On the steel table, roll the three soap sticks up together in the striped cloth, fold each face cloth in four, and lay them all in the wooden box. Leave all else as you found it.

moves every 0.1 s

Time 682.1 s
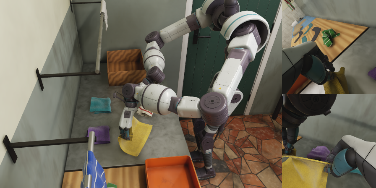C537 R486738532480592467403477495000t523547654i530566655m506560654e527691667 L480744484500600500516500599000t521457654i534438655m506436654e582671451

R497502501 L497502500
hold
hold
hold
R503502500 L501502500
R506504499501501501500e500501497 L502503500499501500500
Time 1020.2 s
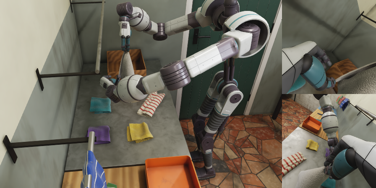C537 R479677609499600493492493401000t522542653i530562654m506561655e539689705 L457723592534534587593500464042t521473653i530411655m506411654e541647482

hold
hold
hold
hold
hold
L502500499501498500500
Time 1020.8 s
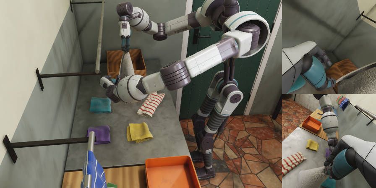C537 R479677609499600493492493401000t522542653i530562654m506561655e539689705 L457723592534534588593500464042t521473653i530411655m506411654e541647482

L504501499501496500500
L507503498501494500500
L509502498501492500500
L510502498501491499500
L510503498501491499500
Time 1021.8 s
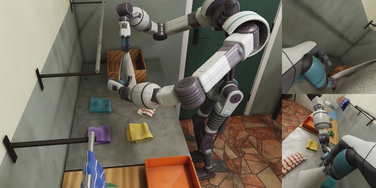C537 R479677609499600493492493401000t522542653i530562654m506561655e539689705 L463725591512531594599500487042t521473653i530411655m506411654e557661467

hold
hold
hold
L500500501
hold
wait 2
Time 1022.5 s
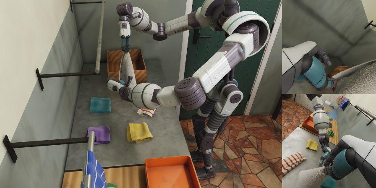C537 R479677609499600493492493401000t522542653i530562654m506561655e539689705 L463725591512531594599500487042t521473653i530411655m506411654e557661467

hold
hold
hold
Lt500499500i500501500
L500502502500499500500t500496500i500505500m500504500
L500504505501498500500t500495500i500506500m500505500
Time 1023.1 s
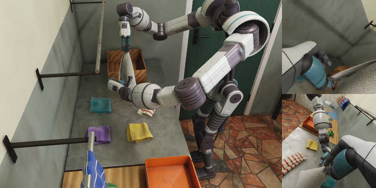C537 R479677609499600493492493401000t522542653i530562654m506561655e539689705 L463725592511531594599500488039t521472653i530412655m506412654e558662467

L501506508501498499500t500496500i500506500m500505500
L501507510501498500500t500497500i500505500m500505500
L500507511501497500500t500497500m500504500
L500508511t500497500
L500506511500498500500i500503499
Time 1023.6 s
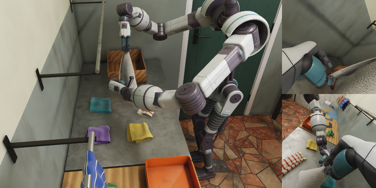C537 R479677609500600493492493401000t522542653i530562654m506561655e539689705 L464729597508529595600500492026t522466653i530420655m506419654e559671469

L500505510t500493498i500506498m500503499
L501505510t500499500i500499500m500501500
L501503510
L501503510m500499501
L501503510
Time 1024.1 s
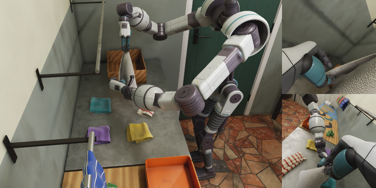C537 R479677609499600493492493401000t522542653i530562654m506561655e539689705 L464731602507530595600500493024t522464653i530420655m506420654e559676472

L501504510
L501503509
L500502508
L500502507
L501502506
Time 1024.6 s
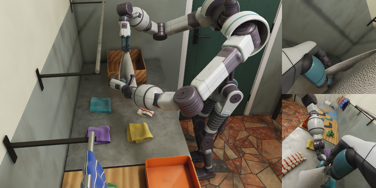C537 R479677609499600493492493401000t522542653i530562654m506561655e539689705 L464732607507529595600500493024t522464653i530420655m506420655e559679474

L501501504
hold
hold
L500500500
hold
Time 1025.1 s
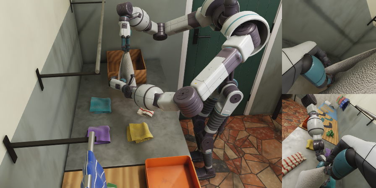C537 R479677609499600493492493401000t522542653i530562654m506561655e539689705 L464732608507529595600500493024t522464653i530420655m506420655e559680475

hold
hold
hold
hold
hold
hold
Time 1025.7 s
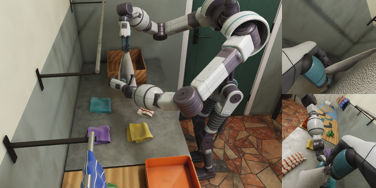C537 R479677609499600493492493401000t522542653i530562654m506561655e539689705 L464732608507529595600500493024t522464653i530420655m506420655e559680475

hold
hold
hold
hold
hold
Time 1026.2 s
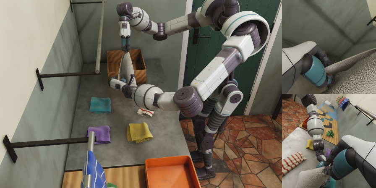C537 R479677609499600493492493401000t522542653i530562654m506561655e539689705 L464732608507529595600500493024t522464653i530420655m506420655e559680475

hold
hold
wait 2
Lt500499500i500501500m500501500
Lt500496500i500504500m500505500
Lt500495500i500505500m500506500
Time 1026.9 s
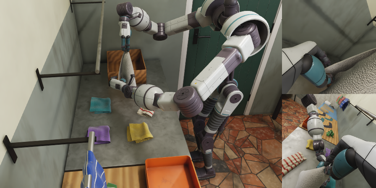C537 R479677609499600493492493401000t522542653i530562654m506561655e539689705 L464732608507529595600500493019t522462653i530422655m506423655e559680475

Li500505500m500506500
Lt500496500i500505500m500506500
Lt500496500i500505500m500506500
Lt500496500i500506500m500506499
Lt500496500i500506500m500506499
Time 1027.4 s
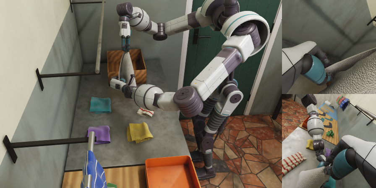C537 R479677609499600493492493401000t522542653i530562654m506561655e539689705 L464732608507529595600500493004t522456653i530430655m506432654e559680475

Lt500496500i500506500m500506500
Lt499496500i500506500m500505500
Lt499495500i500507499m500505500
Lt500496499i500505498m500502499
Lt501485495i500511496m501506497
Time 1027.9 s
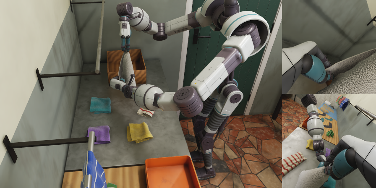C537 R479677609499600493492493401000t522542653i530562654m506561655e539689705 L464732608507529595600500493000t522456654i530435656m505436655e559680475

Lt502476492i499516494m501509496
Lt502472490i499520492m501510495
hold
hold
Li492517493
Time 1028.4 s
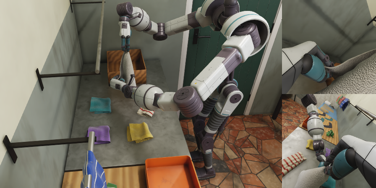C537 R479677609499600493492493401000t522542653i530562654m506561655e539689705 L464732608507529595600500493000t521449653i537438655m506443652e559680475

Li491515493
Li493516493
Li498518492
hold
hold
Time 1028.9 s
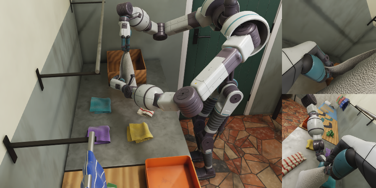C537 R479677609499600493492493401000t522542653i530562654m506561655e539689705 L464732608507529595600500493000t520448652i537439655m506442653e559680475

L501498495499500500500i492516493
R500501501500501500500 L502496490497499500500
R500502502500503500500 L502494484494499500500
R500503503500504500500 L504493481492499500500i501519492
R500503503500505500500 L504490479491499501500
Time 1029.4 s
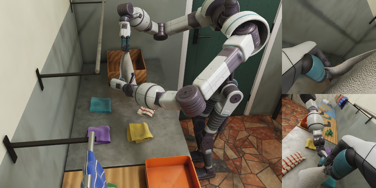C537 R479678610499600493488493401000t522542653i530562654m506561655e540689706 L465730601505538592600500495000t518448652i533437655m505440654e560675470

R499504504500506500500 L505490479491498500500
R499504504500506500500 L505489480490498500500i493516493m501507497
R500504505500507500500 L506488481489499500500
R500506507500508500500 L506486480487499501500
R500508508500510500500 L508484480486498501500i498518492
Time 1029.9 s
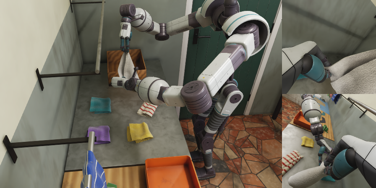C537 R478681613499600493475493403000t521542653i530562654m506561655e543691710 L468725589501556583600501499000t516447652i529436655m505439655e564662461

R500509510500512500500 L509483481484498500500
R500510510500513500500 L510481482483498500500
R500510511500514501500 L510480483483498501500
R500512512500514501500 L510483485483499500500
R500511510500514500500 L509483489483499500500
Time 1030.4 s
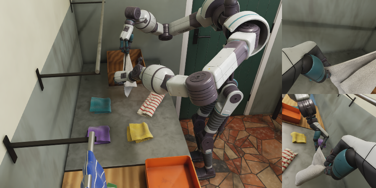C537 R478686618497600494452493413000t521542653i530561654m506561655e551694716 L473716579497578563600502503000t515447651i526436655m505439655e566646455

R500511509500513500500 L508484492483499500500
R500512509500513500500e513510506 L508486495484499500500
R500512509500513501500 L507487498484499500500
R500513508500514500500 L507487500484499500500
R500514509500515500500 L508487501484499500500
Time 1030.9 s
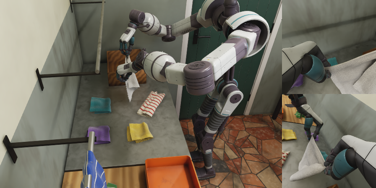C537 R478693623496600495432493427000t521542653i530561654m506562655e557699720 L477710576494592538600505504000t515447652i526436655m505439655e562634457

R500515509500515500500 L508487501484499500500
R500515509500514501500 L508488501484499499500e483475517
R500514508500514501500 L507489501484499499500e483474518
R501514507501514500500 L506490501485499500500e484478518
R501513506501512500500 L506492501487499500500
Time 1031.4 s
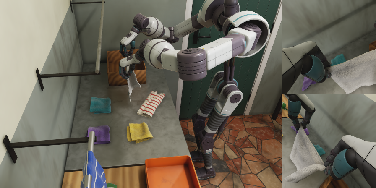C537 R479700627494600496415493447000t520542653i530561654m506562655e564703721 L481704575493599512600507505000t515447652i526436655m505439655e555622464

R500512505500510500500i498485494 L505493501488499499500
R500509504500508500500 L504495501491500499500
R500507503501506500500 L503496501494500500500
Rt503523492i501489495 L502498501496500500500
hold
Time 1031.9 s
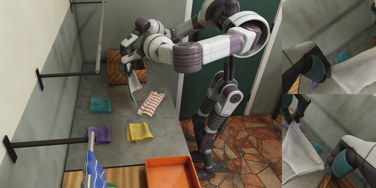C537 R478704629494600497410493457000t521544653i529556653m506562655e566706721 L483702574493600499600507505000t515447652i526436655m505439655e550618470

hold
hold
hold
hold
hold
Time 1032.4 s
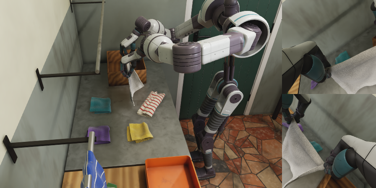C537 R478704629494600497410493456000t521545653i531556653m506562656e566706721 L482702574493600499600507505000t515447652i526436655m505439655e550617470

hold
hold
hold
hold
hold
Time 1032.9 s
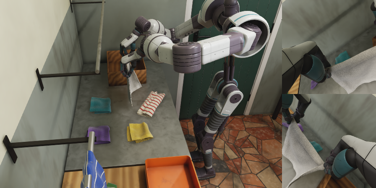C537 R478704628494600497410493456000t521545653i531556653m506562656e566706721 L482702574493600499600507505000t515447652i526436655m505439655e550617470

hold
hold
hold
hold
hold
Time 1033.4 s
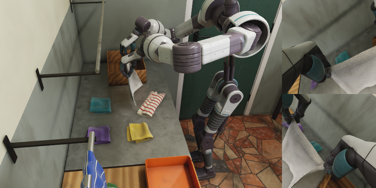C537 R478704628494600497410493456000t521545653i531556653m506562656e566706721 L482702574493600499600507505000t515447652i526436655m505439655e550617470

hold
hold
hold
hold
hold
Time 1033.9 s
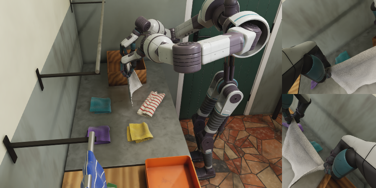C537 R478704628494600497410493456000t521545653i531556653m506562656e566706721 L482702574493600499600507505000t515447652i526436655m505439655e550617470

hold
hold
hold
hold
hold
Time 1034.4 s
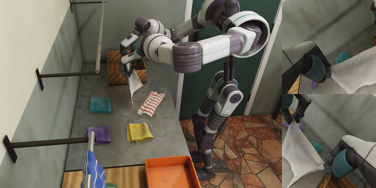C537 R478704628494600497410493456000t521545653i531556653m506562656e566706721 L482702574493600499600507505000t515447652i526436655m505439655e550617470

hold
hold
hold
hold
hold
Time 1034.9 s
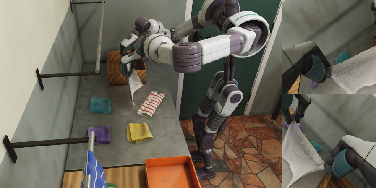C537 R478704628494600497410493456000t521545653i531556653m506562656e566706721 L482702574493600499600507505000t515447652i526436655m505439655e550617470

hold
hold
hold
hold
hold
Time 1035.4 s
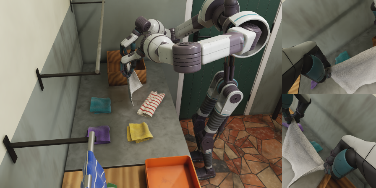C537 R478704628494600497410493456000t521545653i531556653m506562656e566706721 L482702574493600499600507505000t515447652i526436655m505439655e550617470

hold
R500500501500498500500
R500500501500495500500
R500500500500491500500
R500500500500489500500
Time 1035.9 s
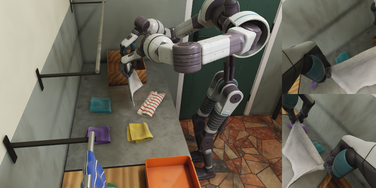C537 R479704629494600497415493448000t521545653i531556653m506562656e567705722 L483702574493600499600507505000t515447652i526436655m505439655e550617470

R500500501499488500500
R500500500499486500500
R500500500500484500500
R499500500500483500500
R499500501500482500500
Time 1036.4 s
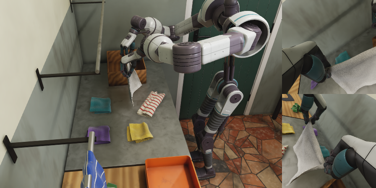C537 R479704628495600495432493427000t521545653i531556653m506562655e566701726 L483702574493600499600507505000t515447652i526436655m505439655e550617470

R500500500500482499500
R500500500500481499500
R499500500500481500500
R499500500499481500500
R500500500499481499500
